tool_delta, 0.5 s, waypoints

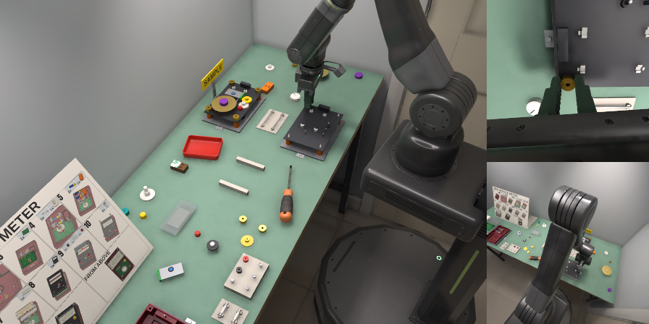R 163 890 1075, 0 100 0, -41 0 -91, 18. Base. Camera 947, -4 73 68, 100 5 0

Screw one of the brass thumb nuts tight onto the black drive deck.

R499501500500499448515 B500500500
